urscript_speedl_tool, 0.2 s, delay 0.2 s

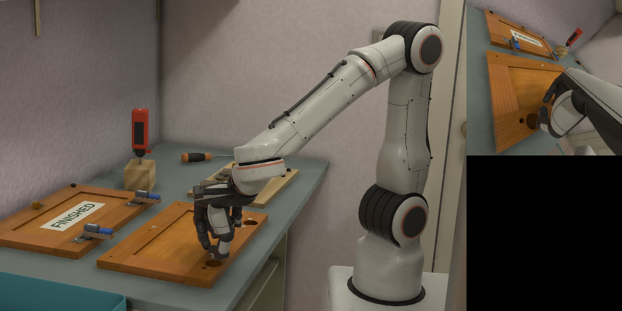R -30 568 1298, -4 99 10, -43 -10 89, 2, tips 24 50 154, 25 85 157, 9 62 105, -14 57 94, -30 55 84. Camera 1391, 1 26 96, 100 -3 0

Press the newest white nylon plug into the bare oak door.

speedl(in_tool([0.000, 0.000, 0.000, 0.00, 0.00, 0.00]), a=5)
rq_move(248)
set_thumb([0.000, 0.000, 0.000])
set_index([0.000, 0.000, 0.000])
set_middle([0.000, 0.000, 0.000])
set_ring([0.000, 0.000, 0.000])
set_little([0.000, 0.000, 0.000])
